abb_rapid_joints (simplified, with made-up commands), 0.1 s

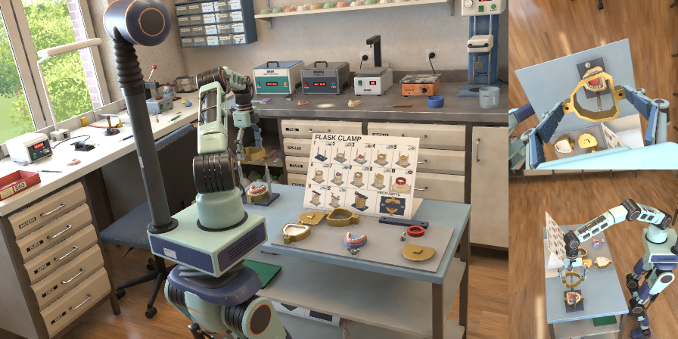R joints -40 53 -16 57 13 71 107, 575 346 214, -1 0 -100, 99 15 -1, 124. Torso joints 413. Base. Camera -885 -972 893, 69 62 -36, 62 -77 -13
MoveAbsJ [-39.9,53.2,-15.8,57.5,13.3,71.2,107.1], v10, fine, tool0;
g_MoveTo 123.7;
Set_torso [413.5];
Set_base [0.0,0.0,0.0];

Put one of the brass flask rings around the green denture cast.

MoveAbsJ [-39.9,54.0,-15.7,57.9,13.4,70.0,107.0], v50, fine, tool0;
g_MoveTo 113.8;
